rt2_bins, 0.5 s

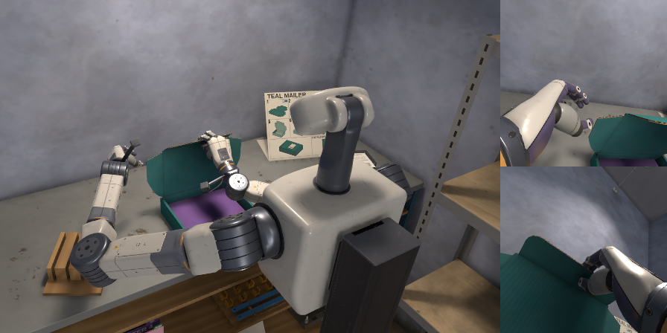R 702 -35 1125, 98 -1 -20, 20 0 98, 0, tips 15 41 124, 23 54 125, 6 53 126, -10 41 57, -21 40 52. L 740 192 1091, 35 -73 -58, -94 -29 -21, 29, tips 14 -24 124, 23 -69 126, 6 -69 125, -10 -40 66, -22 -39 60. Base. Camera -527 625 1923, 69 -49 -54, -53 -84 8

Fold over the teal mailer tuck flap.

0 125 128 123 128 101 128 255 127 127 128 128 128 128 128 127 127 128 128 128 127 129 127 128 128 128 128 128 128 177 128 128 128 128 128 128 128 128 128 128 128 128 128 128 128 128 128 128
